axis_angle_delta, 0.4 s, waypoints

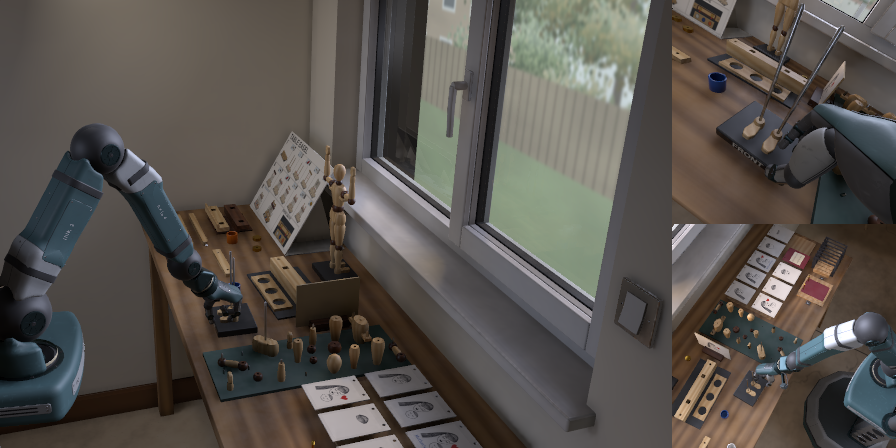R 458 307 43, -11 27 -96, 98 20 -5, 17, tips 15 24 124, 15 69 126, 6 44 74. Base. Camera 342 -1376 1004, 21 90 -39, 98 -21 4

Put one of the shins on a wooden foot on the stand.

position: 12.0 -2.9 6.2; rotation: -0.56 -0.59 0.59 22.3; gripper: 2.0; thumb: 0.0 -0.2 0.1; index: 0.0 0.2 0.0; middle: 0.0 0.0 0.0
